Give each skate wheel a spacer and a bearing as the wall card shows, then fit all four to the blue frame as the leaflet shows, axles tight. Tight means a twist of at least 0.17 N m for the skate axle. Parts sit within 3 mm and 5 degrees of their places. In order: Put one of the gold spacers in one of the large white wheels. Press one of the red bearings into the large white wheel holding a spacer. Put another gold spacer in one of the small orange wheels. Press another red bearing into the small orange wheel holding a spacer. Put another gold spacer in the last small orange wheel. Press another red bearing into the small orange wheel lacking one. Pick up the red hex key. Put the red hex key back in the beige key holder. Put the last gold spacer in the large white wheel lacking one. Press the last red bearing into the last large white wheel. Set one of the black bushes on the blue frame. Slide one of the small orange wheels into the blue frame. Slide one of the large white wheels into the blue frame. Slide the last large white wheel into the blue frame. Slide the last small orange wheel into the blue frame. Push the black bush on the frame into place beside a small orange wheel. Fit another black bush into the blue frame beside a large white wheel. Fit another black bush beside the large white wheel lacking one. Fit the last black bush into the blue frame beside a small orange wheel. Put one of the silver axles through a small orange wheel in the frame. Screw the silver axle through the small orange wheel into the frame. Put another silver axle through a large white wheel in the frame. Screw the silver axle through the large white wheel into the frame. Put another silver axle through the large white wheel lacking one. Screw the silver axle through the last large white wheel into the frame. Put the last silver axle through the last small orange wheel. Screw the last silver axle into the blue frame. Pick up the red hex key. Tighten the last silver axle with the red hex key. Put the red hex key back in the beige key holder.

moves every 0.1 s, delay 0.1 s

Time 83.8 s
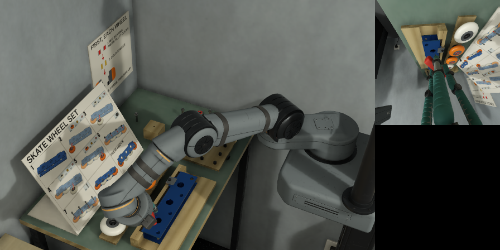C542 R478793485515582555407531480030e510705473

R512501503504486496500
R513503503505486496500
R514504503505486496500
R515504503505486495500
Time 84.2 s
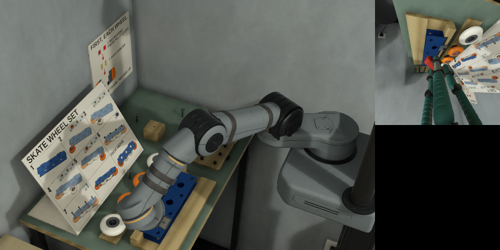C542 R483794486506577563415537463030e515702470

R515505504506487495500
R515505504506487495500
R515505504506487494500
R515505504507487494500e513505492
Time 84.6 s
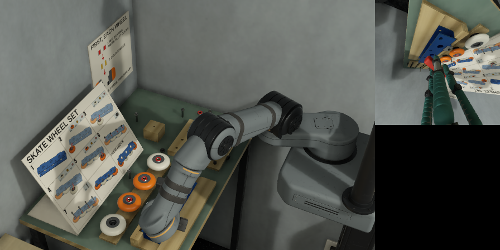C542 R489796488497571570427546449030e520701466

R516505504507487494500
R516505504508488494500
R515505503508488493500
R514505503508488493500
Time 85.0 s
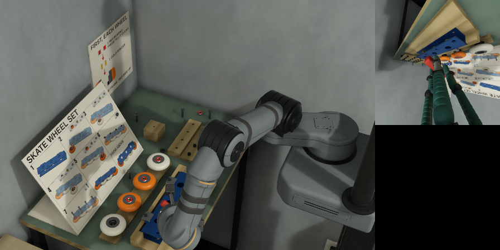C542 R496798490489564576443558442030e526704462

R515505503508489493500
R515505504509490493500
R515505504509490493500
R515506503509490493500
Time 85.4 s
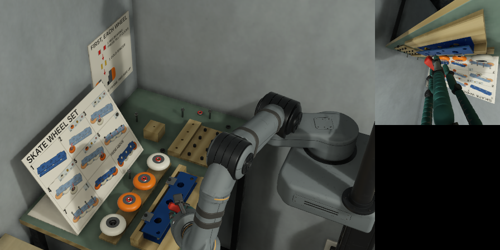C542 R502801491482556581460571442030e531708455

R515507503509490492500
R514507503510490492500
R513507503510491492500
R513508503510491492500
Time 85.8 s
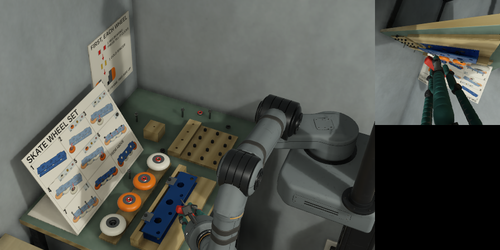C542 R508803492475548584475581447030e536714448

R513509503510492492500
R511510502510492492500
R509511501511493491500
R507511501511493491500
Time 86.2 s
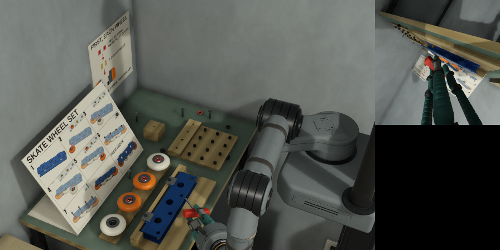C542 R514807494468536588493591460030e542723441

R504512501511494492500
R502513501509495493500
R501515500505497496500
R500516500
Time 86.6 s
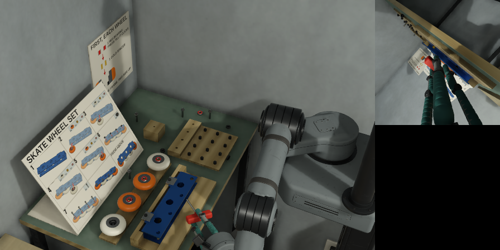C542 R516813494464525590508597476030e546736436

R500510500
hold
hold
R500500500
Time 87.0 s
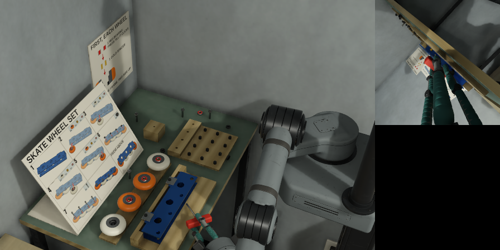C542 R516817494463525590509597477030e546740436

hold
R499502501501499500500
R499503502
R498503506
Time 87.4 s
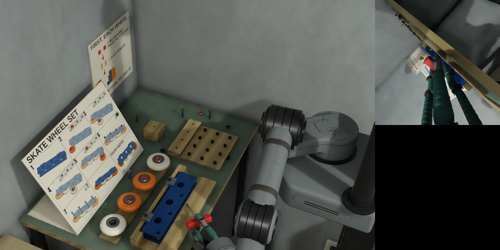C542 R516817494463525589509597477030e546741436

R496502510
R495501513
R495500513
R495500513
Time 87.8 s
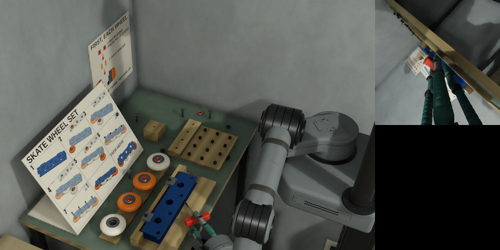C542 R515818497462524589509597477030e545742438

R495500512
R495500513
R495500513
R494500513
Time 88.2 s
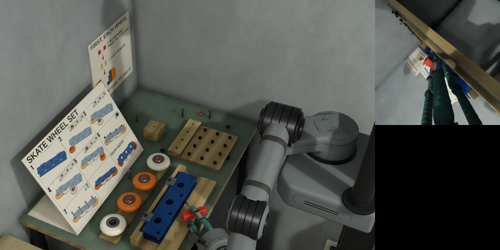C542 R512818504462524589509597477030e542742441

R495500511
R499500508
R503499504
R504499501500502500500
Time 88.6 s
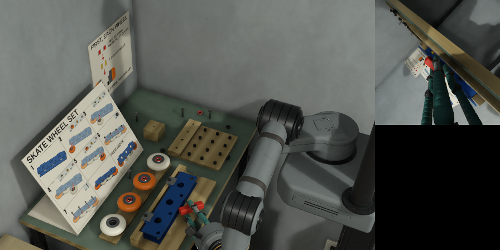C542 R511819508462525589509597477030e539742444

R502500501500505500500
R501500501500506500500
R502500502500507500500
R502500501500508500500
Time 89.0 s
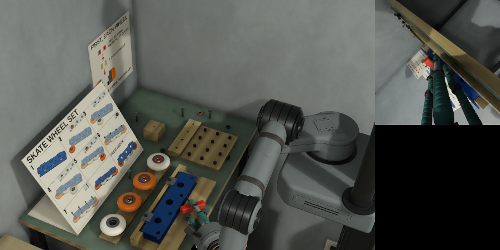C542 R512818509468525591508597477030e537742444

R502500501500508500500
R503500502500506500500
R505500503
R507500502
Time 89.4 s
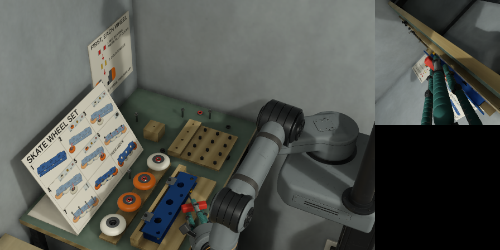C542 R513818510478525594505597476030e533742446

R508500502
R509499502500501500500
R509500502
R508500502
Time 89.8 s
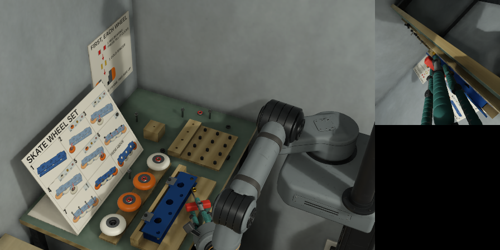C542 R516818511478525595505597476030e534742445

R508500502e506502501
R508500502
R508500502
hold
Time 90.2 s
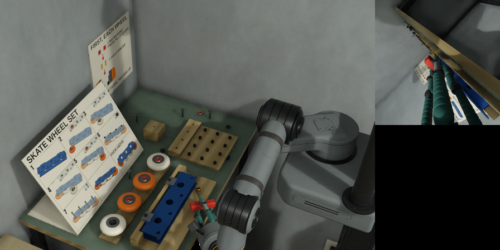C542 R520819511479525595505597476030e537742445

R500500499
hold
R499500500
hold
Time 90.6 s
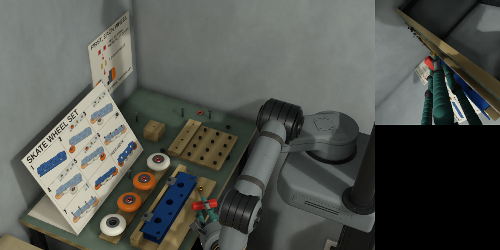C542 R521818511479525595505597476030e538742445

hold
R500489500
R499478499
R497471491500498500500
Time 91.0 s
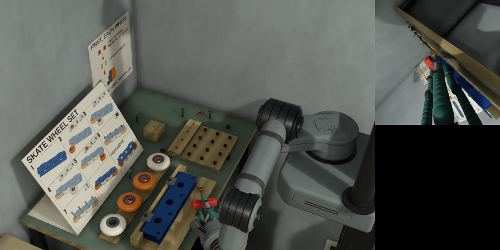C542 R520815511479525594505597475030e537740444

R495470480500495500500
R490482465500493500500
R486497455501492500500
R484508451501492500500
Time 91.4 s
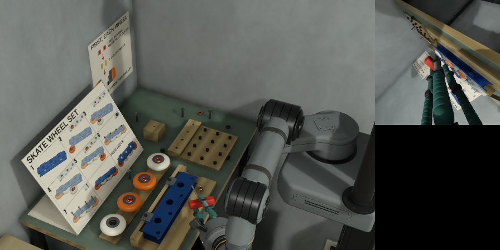C542 R517806501472527592508596474030e540728441

R484512451500491500500
R485513451499490501500
R485513452499490501500
R486513455500490500500
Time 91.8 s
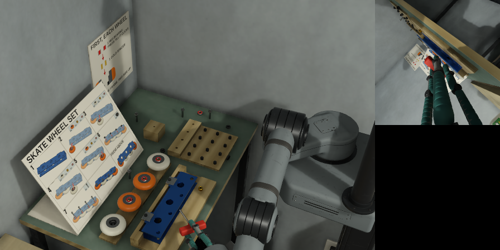C542 R511811479460526588510596476030e545734432

R488513462501490500500
R491513473501490501500
R494512484501491501500
R497508493
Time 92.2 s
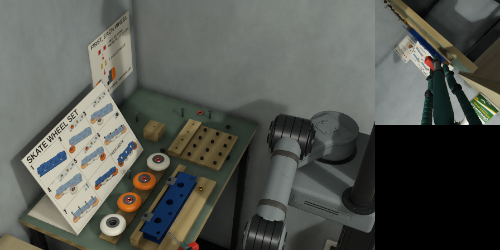C542 R506816465449524582513597479030e551743427

R499504498500498500500
R499501499
hold
hold
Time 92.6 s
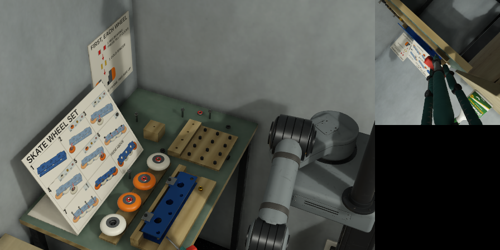C542 R506817464446524581513597480030e552745426

R500501501
R499503502
R497503505
R494502509
R493501511
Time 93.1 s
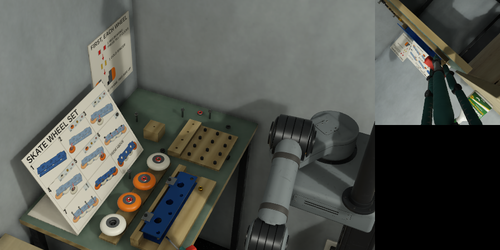C542 R505818465446524581513597480030e552746427

R493500512
R492500511
R492500511
R493500511e493498509
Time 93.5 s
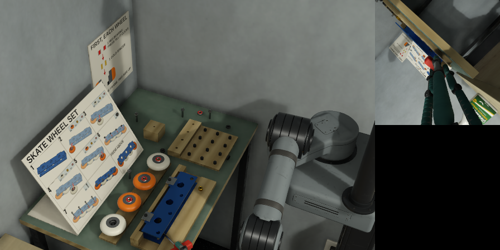C542 R502818469446524581513597480030e548745429

R493500511e494499511
R493500512e493499509
R492500512e491498505
R492500511e492499507
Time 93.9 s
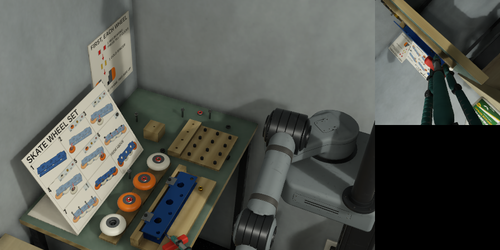C542 R498818475446524581513597480030e545745433

R493499510e493498507
R498500508
R503500505
R504499502500501500500
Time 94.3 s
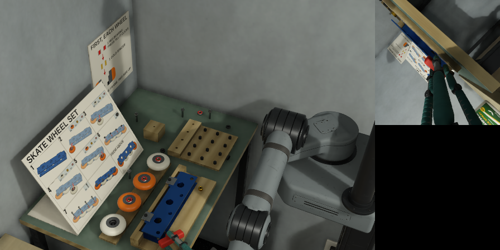C542 R496819479446524581513597480030e543744435

R503500502500503500500
R502500503500505500500
R502500503500506500500
R502500502500506500500
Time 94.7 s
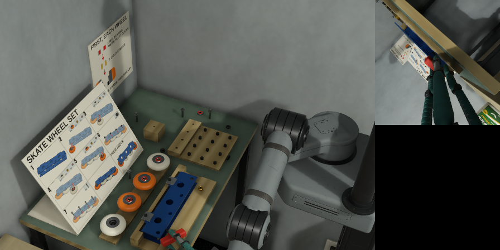C542 R497818480449524583512597479030e542744436

R503500502500506500500
R503500502500506500500
R503500502500505500500
R503500502500505500500
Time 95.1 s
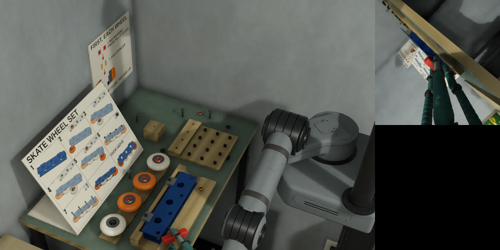C542 R498818481458524587511597478030e539746436

R503500502500506500500
R502500502500508500500
R500500502500509500500
R501500502500508501500
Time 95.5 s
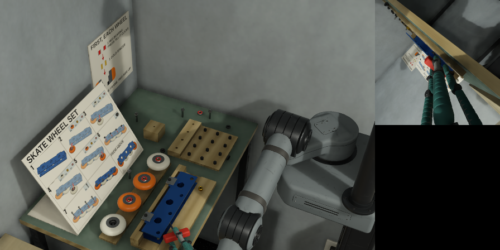C542 R499818482466525591509597477030e537747437

R502500502500507501500
R504500502500505500500
R505500502500504500500
R506500501500502500500
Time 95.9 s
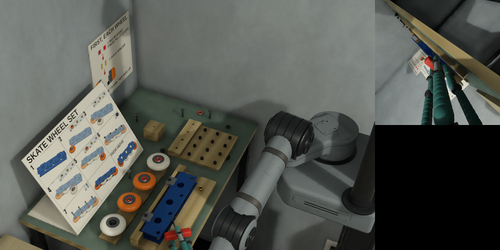C542 R500818483476524594505597476030e534750438

R507499502
R508499502500501500500
R508500502
R509500502
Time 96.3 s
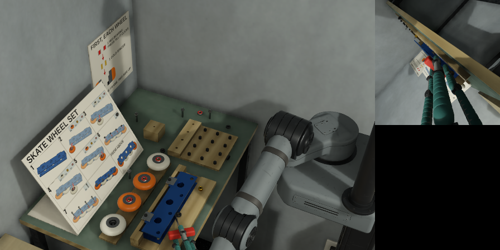C542 R503818484478525594505597476030e535749438

R509500502
R508500502
R507500502
hold
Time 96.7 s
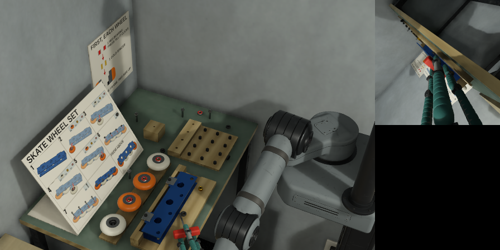C542 R507818484479524595505597476030e536748437

hold
hold
R500489500
R500478500
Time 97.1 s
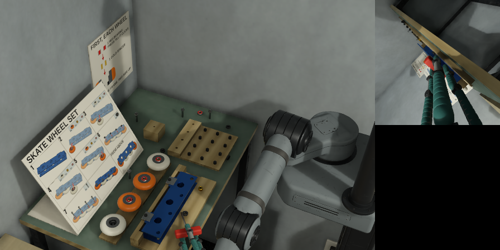C542 R508818485479525595505597476030e536747437

R499469501498501502500
R499465505496502505500
R497468513492504509500
R495475522490505511500
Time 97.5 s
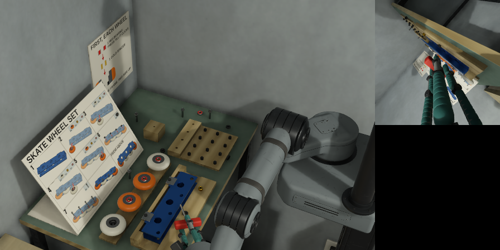C542 R507806485478528594501596472030e535732437

R493482528489506512500
R493487530489506512500
R492491531489507511500e490471537
R492493532489507511500
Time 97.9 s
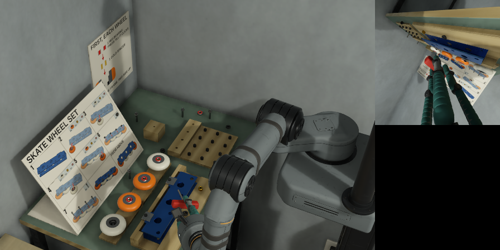C542 R505798497479540589482588457030e531714449

R492495532489507511500
R492496532489508511500
R491497531488508511500
R491497532488508510500
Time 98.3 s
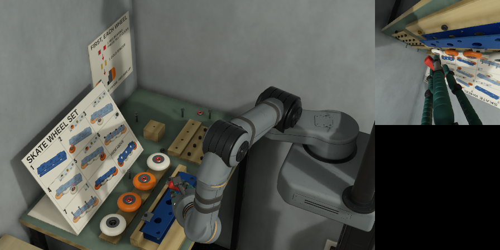C542 R501796510481551584463575445030e527703465

R492497533489509510500
R492497533489510510500
R491497532489510509500
R491497532489510509500
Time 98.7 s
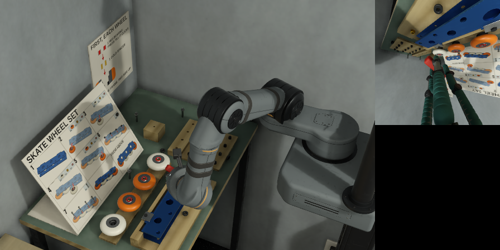C542 R497794525483563576445558440030e525693484

R492497532489510509500
R492497532489510509500
R491497532489511508500
R491497532489512507500
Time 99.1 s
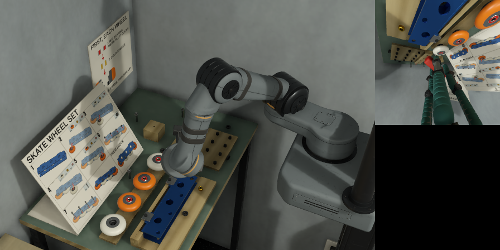C542 R493793539485573567429539441030e525686503

R491497532489512507500
R492496532489512507500
R492496532489512507500e509492542
R491497532490513507500
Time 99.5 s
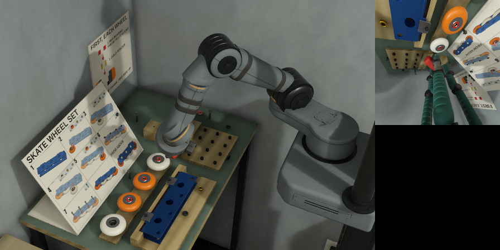C542 R489792553488582556416522451030e526681521

R491497532490513506500
R491497532490513505500
R491497531490513505500
R491496532490514505500
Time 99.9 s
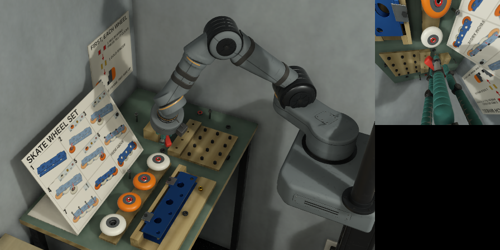C542 R486791567490589545406507466030e528678538

R492496532490514505500
R492497532490514504500
R491497532490514503500
R491497531490514503500
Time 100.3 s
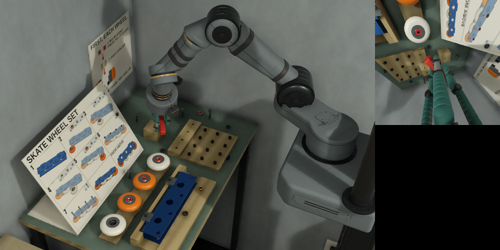C542 R482789581493594533401497487030e529678551

R491496531491514503500
R492496532491515502500
R492497531491515501500
R492498528491515501500
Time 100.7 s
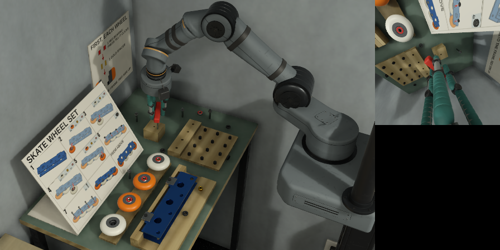C542 R478787594496598520401494509030e528683564

R493500523492515501500
R494502519492515500500
R496505512492514500500
R498507507493512500500
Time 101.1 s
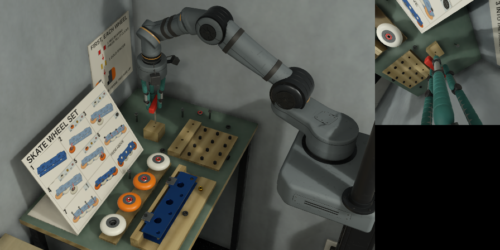C542 R475787605499600506405497532030e524692574

R499504503496507500500
hold
hold
hold
